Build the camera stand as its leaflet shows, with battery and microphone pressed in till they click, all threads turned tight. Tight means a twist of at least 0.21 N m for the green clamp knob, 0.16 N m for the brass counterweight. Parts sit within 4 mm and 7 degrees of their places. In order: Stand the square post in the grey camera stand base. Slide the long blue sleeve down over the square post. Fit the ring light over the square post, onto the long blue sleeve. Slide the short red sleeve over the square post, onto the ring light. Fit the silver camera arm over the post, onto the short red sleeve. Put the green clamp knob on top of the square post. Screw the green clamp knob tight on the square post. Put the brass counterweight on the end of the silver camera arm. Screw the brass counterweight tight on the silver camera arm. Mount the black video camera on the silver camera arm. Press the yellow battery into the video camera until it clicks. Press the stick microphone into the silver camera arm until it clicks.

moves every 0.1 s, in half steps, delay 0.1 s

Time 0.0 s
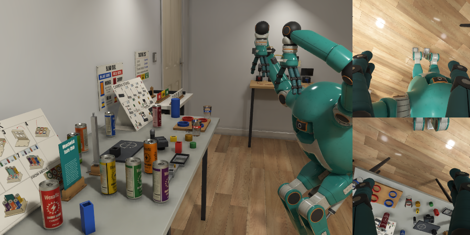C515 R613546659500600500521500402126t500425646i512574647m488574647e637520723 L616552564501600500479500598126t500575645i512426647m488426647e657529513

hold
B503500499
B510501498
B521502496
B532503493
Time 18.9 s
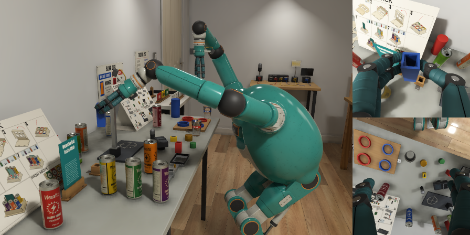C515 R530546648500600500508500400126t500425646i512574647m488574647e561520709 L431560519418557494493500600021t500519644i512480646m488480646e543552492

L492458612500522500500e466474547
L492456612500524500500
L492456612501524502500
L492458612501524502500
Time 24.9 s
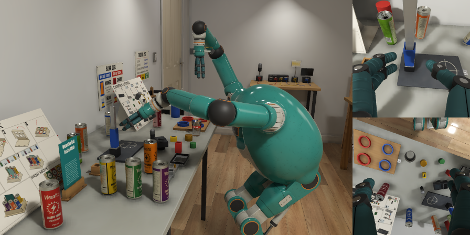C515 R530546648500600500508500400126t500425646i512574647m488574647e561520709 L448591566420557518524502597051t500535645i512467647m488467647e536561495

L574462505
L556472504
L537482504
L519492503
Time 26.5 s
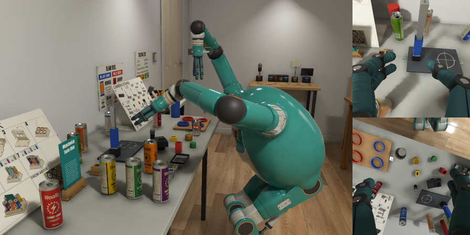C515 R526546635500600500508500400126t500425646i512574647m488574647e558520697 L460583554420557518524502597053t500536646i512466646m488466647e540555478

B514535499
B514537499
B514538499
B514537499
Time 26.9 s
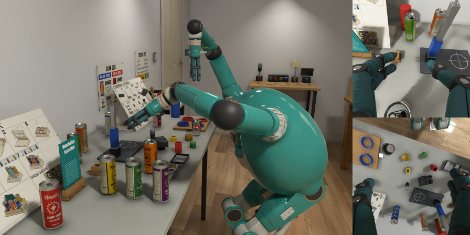C515 R521547619500600500508500400126t500425646i512574647m488574647e554520682 L455583539420557518524502597053t500536646i512466646m488466647e535555463

B514536499
B514534499
B513531499
B511528499
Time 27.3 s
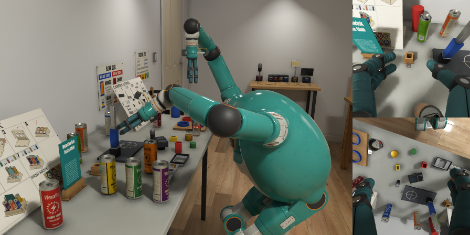C515 R517546604500600500507500400126t500425646i512574647m488574647e549520666 L450583523420557519524502597053t500536646i512466646m488466647e530555447

B509525499
B508521500
B506516500
B504511500
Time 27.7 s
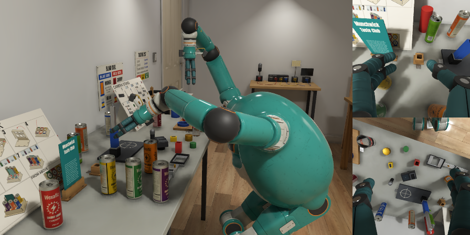C515 R514546593500600500507500400126t500425646i512574647m488574647e546520655 L447583513420557519525502597053t500536646i512466646m488466647e526555436

B502505500
hold
hold
hold
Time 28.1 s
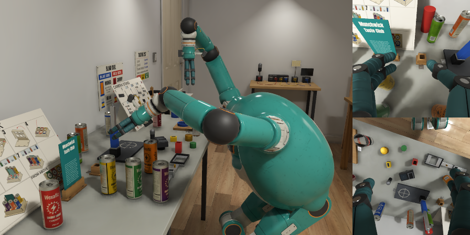C515 R513546591500600500507500400126t500425646i512574647m488574647e545520652 L446583511420557519525502597053t500536646i512466646m488466647e526555433

hold
hold
hold
hold
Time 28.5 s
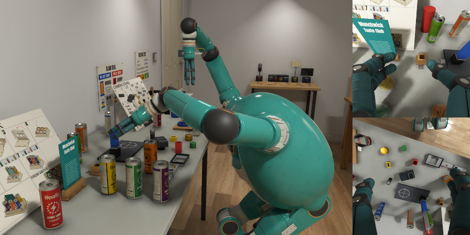C515 R513546591500600500507500400126t500425646i512574647m488574647e545520652 L446583511420557519525502597053t500536646i512466646m488466647e526555433

L501506473501490497500
L505512441501478493500
L507516410502468490500
L509520391502460488500
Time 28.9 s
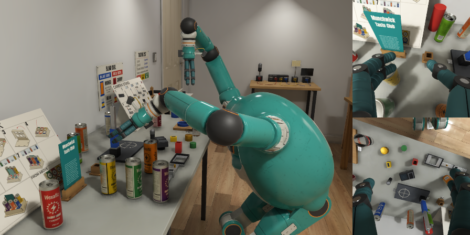C515 R513546592500600500507500400126t500425646i512574647m488574647e545520652 L447584503421560511514501599053t500536646i512466646m488466647e528555431

L509524380502456488500e542500471
L510524378503456486500
L509522376503456486500
L507524377503454486500
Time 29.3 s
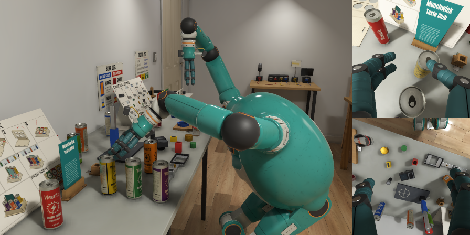C515 R513547592500600500507500400126t500425646i512574647m488574647e545520652 L449589476427567488483499598053t500536646i512466646m488466647e536556425

L507524377503454488500
L507524377504456489500
L507522377506456489500e525502487
L507522377506456489500e520498491
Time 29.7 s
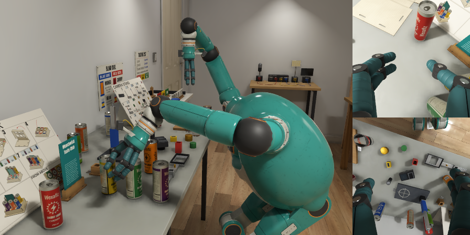C515 R513546591500600500507500400126t500425646i512574647m488574647e545520652 L451595449441574468451499587053t500536646i512466646m488466647e543558421

L507522377509456492500
L507524377509454492500
L508524374509454492500
L507524375509456492500
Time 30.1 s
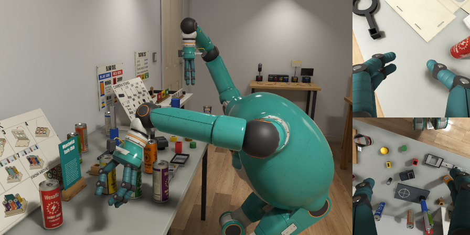C515 R513546591500600500507500400126t500425646i512574647m488574647e545520652 L454600422459580456425498566053t500536646i512466646m488466647e546559419

L507522375509456492500
L506524379510458493500
L504534394507464495500
L502544414505472496500e470510511
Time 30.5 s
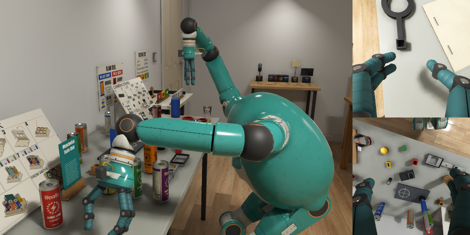C515 R513546592500600500507500400126t500425646i512574647m488574647e545520652 L456605396479586453408499539053t500536646i512466646m488466647e543561420

L498544446503484497500
L496536471500494500500
L498524490
L499508498
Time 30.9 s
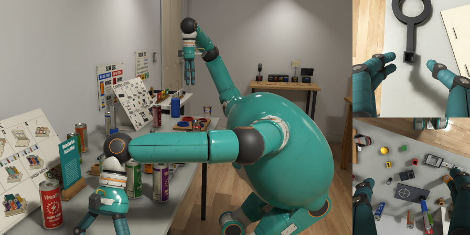C515 R513546591500600500507500400126t500425646i512574647m488574647e545520652 L456614385485587452404500530053t500536646i512466646m488466647e539564422

hold
hold
L501518493t500496500i500504500m500504500
L501536487500498500500t500495500i500505500m500505500
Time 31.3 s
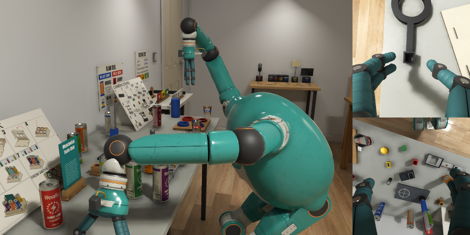C515 R513546592500600500507500400126t500425646i512574647m488574647e545520652 L456615385485587452405500530053t500536646i512466646m488466647e539564422

L501546482t500495500i500505500m500505500
L498544486t500495500i500505500m500505500
L497538488t500495500i500505500m500505500
L498530490t500495500i500505500m500505500
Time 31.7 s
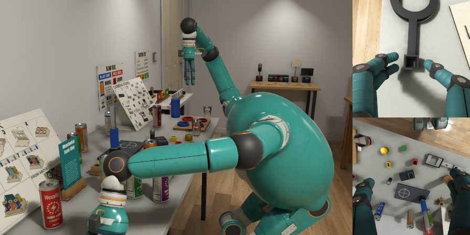C515 R513546591500600500507500400126t500425646i512574647m488574647e545520652 L456624382486587452404500529041t500530646i512471647m488471647e538567421

L498516494t500495500i500505500m500505500
Lt500495500i500505500m500505500
Lt500495500i500505500m500505500
L500500500t500495500i500505500m500505500
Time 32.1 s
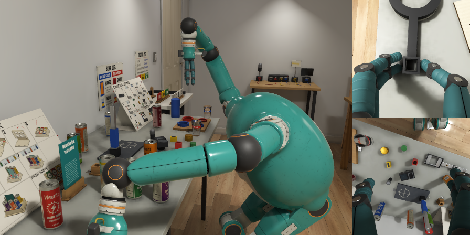C515 R513546592500600500507500400126t500425646i512574647m488574647e545520652 L455627381486587452404500529030t500524646i512477647m488477647e537568422

Lt500495500i500505500m500505500
Lt500500499i500501500m500505500
Lt500492497i500506498m500506498
Lt500476489i500518493m500517493
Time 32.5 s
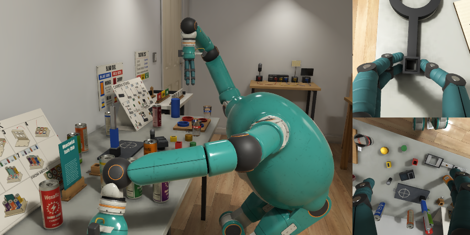C515 R513546592500600500507500400126t500425646i512574647m488574647e545520652 L456627381486587452404500529025t500522646i512480647m488480647e537568421

R502502499 L500496500t500463479i500528487m500527487
R516516502 L502478499t500461476i500530485m500530485
R534534503 L507456501t500464479i500529486m500529486
R552552504 L528442503t500470484i500525489m500525489
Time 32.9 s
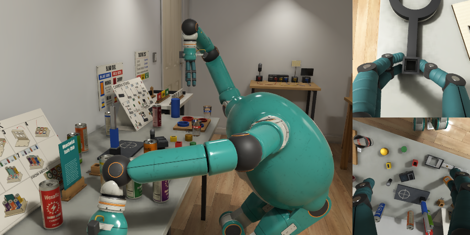C515 R515549592500600500507500400126t500425646i512574647m488574647e546520653 L456624381486587452404500529021t500519644i512481646m488481646e537568421

R563562505 L554440503t500473487i500523491m500522491
R563562505 L580442502t500471486i500524490m500523490
R555554502 L595446507t500468482i500527487m500527488
R540540502 L602450508t500465479i500530485m500530486
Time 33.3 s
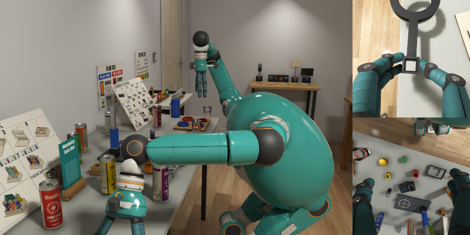C515 R528562593500600500507500400126t500425646i512574647m488574647e549525661 L469612382485587452404500529021t500519644i512481647m488481646e549563417

R527528501 L599452507t500463478i500532484m500531485
R513514501 L589456505
L576462504
L556472504
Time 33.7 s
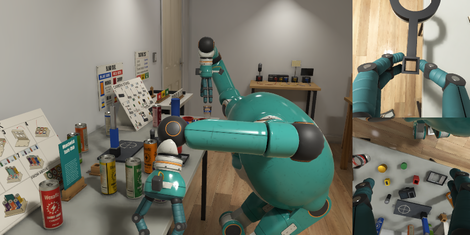C515 R533567593500600500507500400126t500425646i512574647m488574647e550527664 L489602383485586452404500529021t500519644i512481646m488481646e570559414

L537482504e534506498
L518490501e514508498
Le504502500
hold
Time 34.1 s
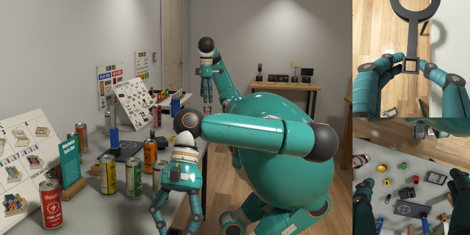C515 R533566593500600500507500400126t500425646i512574647m488574647e550527664 L495598384485587452404500529021t500519644i512481646m488481646e578559414

hold
hold
R503494501e504492500 L500494500e503490501
R503484501e517476499 L501482502e503474503
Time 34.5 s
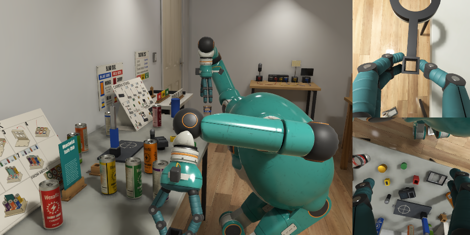C515 R533566593500600500507500400126t500425646i512574647m488574647e550527664 L495598384486587452404500529021t500519644i512481646m488481646e578559414

R502474499e529460496 L501470502499500503500e504460505
R502464499e534450494 L500460500e504452505
R502452499501500502500e535446491 L500450500e502448504
R500446500e535444489 L500446500e500450504
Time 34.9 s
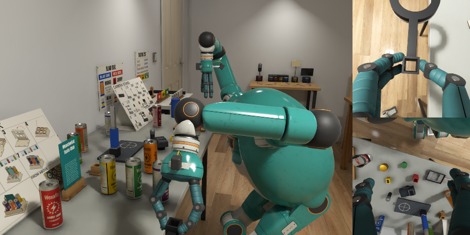C515 R533559593500600500507500400126t500425646i512574647m488574647e555520663 L496591384485587452404499529021t500519644i512481646m488481646e579551415

R500454500e529448492 L500452500e501454502
R502460499e525450493 L500456500e503456501
R502458499e525450493 L500456500498500501500e503456501
R501456502e527450492 L501454502e503456501
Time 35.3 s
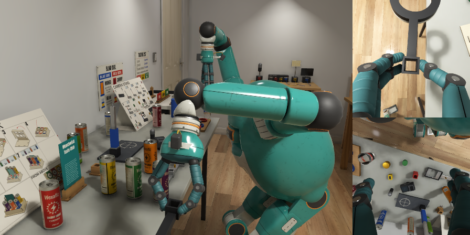C515 R534549593499600500507500400126t500425646i512574647m488574647e562508661 L496580384485587452404499529021t500519644i512481646m488481646e579541415

R501458502e525450493 L501456502499500503500e503458501
R502462499e525450493 L500460500e503458501
R502460499499500503500e526448491 L500458500e502458499
R502456499e530444489 L502454499e502458499
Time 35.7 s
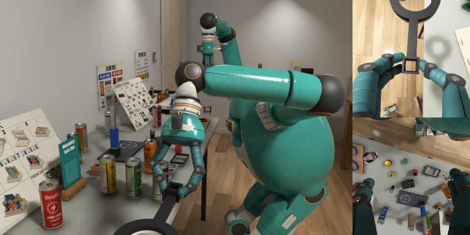C515 R534540593499600500507500400126t500425646i512574647m488574647e567497659 L496571384484586452404498529021t500519644i512481646m488481646e579532415

R502458499e530442489 L502454499e502458499
R502460499e531440486 L502458499e502458499
R503456501e534438483 L500454500498500501500e502460499
R501456502e530440485 L501456502e501462497
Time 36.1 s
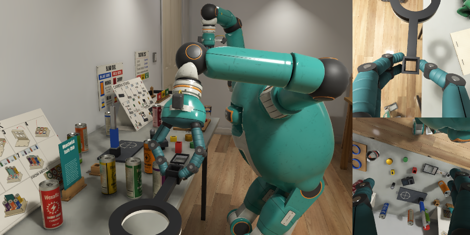C515 R534531593498600500507500400126t500425646i512574647m488574647e574485656 L496561384484586452404498529021t500519644i512481646m488481646e579523415

R500458500e521444489 L501458502t500464479i500532483e501466497
R500460500e513448494 L500458500e499470498
R500462500e509450496 L500462500e499472498
R498466501e507452495 L500466500e497478499
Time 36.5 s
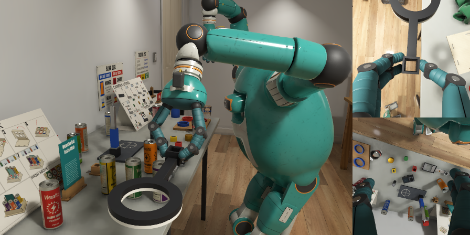C515 R534522593498600500507500400126t500425646i512574647m488574647e579473654 L496552384483586452404498529021t500519644i512481646m488481646e579516415

R496472500499500498500e506454493 L500476500e494484501
R494484501e501464493 L496488502499500498500e490494502
R493496499501500497500e494482496 L494504501498500496500
R494504501 L496510500
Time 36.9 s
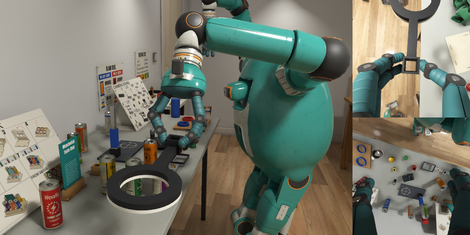C515 R534517593499600500507500400126t500425646i512574647m488574647e580463653 L496548384484586452404499529021t500519644i512481646m488481646e578512415

L498504501499500498500
hold
L504490500
hold
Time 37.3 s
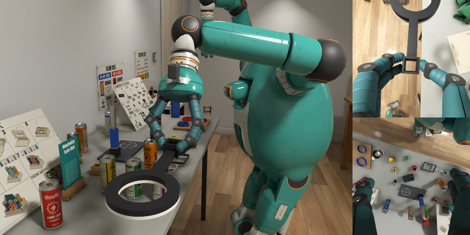C515 R533517593500600500507500400126t500425646i512574647m488574647e579463652 L495549384486587452404500529021t500519644i512481646m488481646e577513415

B500500497
B499502489
R500498500 B499504479
B498506469
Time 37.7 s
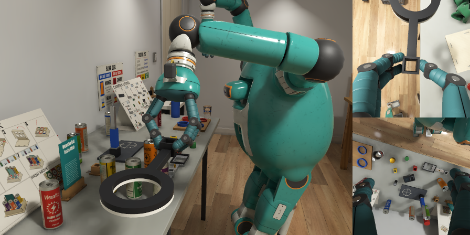C515 R534517594500600500505500400126t500425646i512574647m488574647e580463652 L492549386485587452405500531021t500519644i512481646m488481646e575513415

B498508459
B497509450
B497510443
B497512436
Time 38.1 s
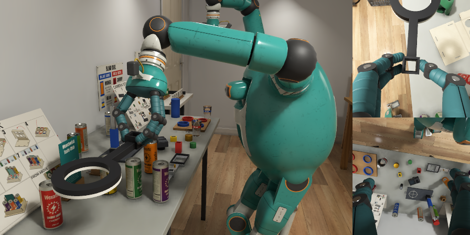C515 R541517598500600500492500400126t500425646i512574647m488574647e593463650 L473549397479587455410500543021t500519644i512481646m488481646e561513416

B497513430
B497514425
B497515422
B496515419
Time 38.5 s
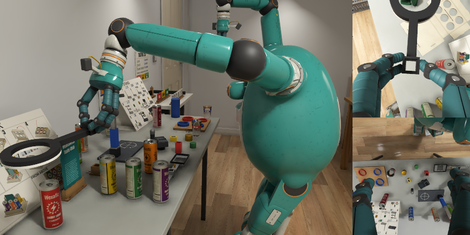C515 R554517604500600500471500404126t500425646i512574647m488574647e615463644 L444549421470587460421500561021t500519644i512481646m488481646e535513421

B496515418
B496515419
B497515421
B497514424
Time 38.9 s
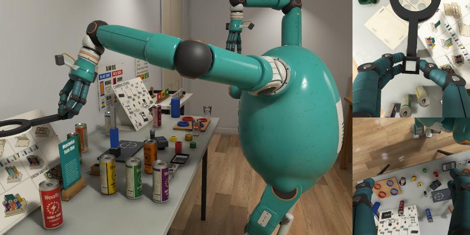C515 R569517606500600500449500414126t500425646i512574647m488574647e638463630 L419549456461587469438500578021t500519644i512481646m488481646e507513433

B497513428
L501498502 B497512433
B497511440
B497510447
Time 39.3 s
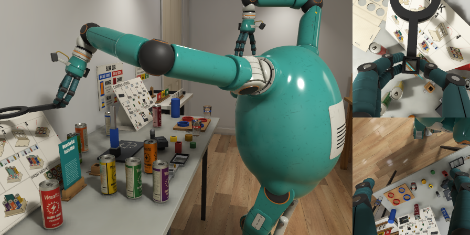C515 R583517605500600500432500427126t500425646i512574647m488574647e656463614 L404549490455587478456500590021t500519644i512481646m488481646e485513450

B498509456
Lt500465480i500533482 B498507465
B499505474
B499502484
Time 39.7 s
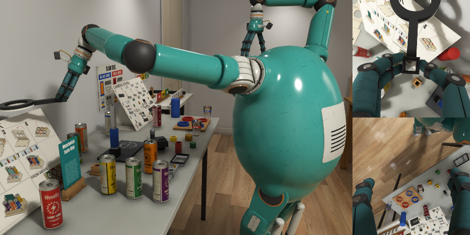C515 R590517603500600500423500436126t500425646i512574647m488574647e665463602 L399549511453587483467500594021t500519644i512481646m488481646e473513462

hold
hold
hold
hold
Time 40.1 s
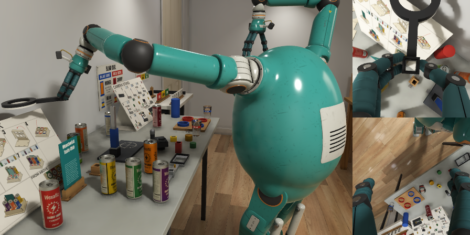C515 R592517603500600500422500437126t500425646i512574647m488574647e667463599 L399549515452586484469500595021t500519644i512481646m488481646e471513465

L501500502500502500500
L509502516501514502500
L520502531499530503500
L528504544499548503500
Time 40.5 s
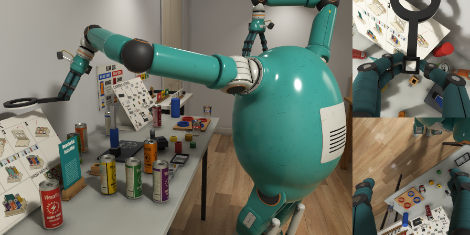C515 R591517603500600500422500437126t500425646i512574647m488574647e667463599 L400550517451586488476500597021t500519644i512481646m488481646e471513465

L534506557499560503500
L537508565500566500500
L537508565500566500500
L537508565501566502500
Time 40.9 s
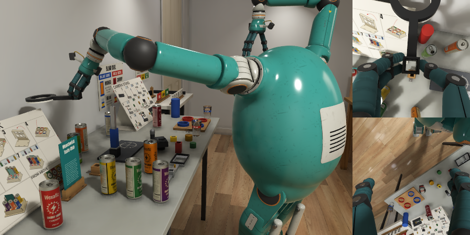C515 R592517603500600500422500437126t500425646i512574647m488574647e667463599 L407551530450586510520500598021t500519644i512481646m488481646e473511461

L537508565501566502500
L537508565501566502500
L535508565501568502500
L535508565501568502500
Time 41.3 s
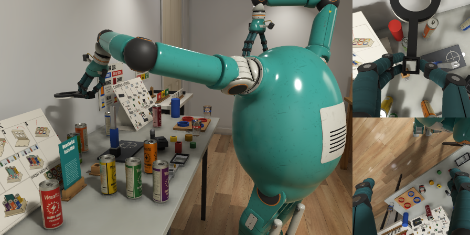C515 R592517603500600500422500437126t500425646i512574647m488574647e667463599 L415553544460586532564501577021t500519644i512481646m488481646e474512460

L535508565501566502500
L536508567501566502500
L534508568501568502500
L534510568503568501500
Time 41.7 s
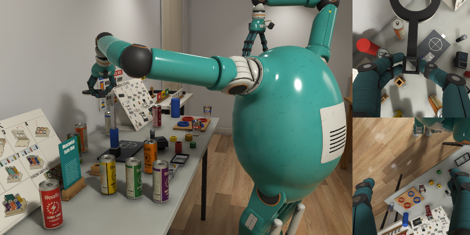C515 R592517603500600500422500437126t500425646i512574647m488574647e667463599 L423555559480586547593501537021t500519644i512481646m488481646e470516465

L533508566503566501500
L531508561503560501500e481524563
L528506555503554501500
L520506541501540502500
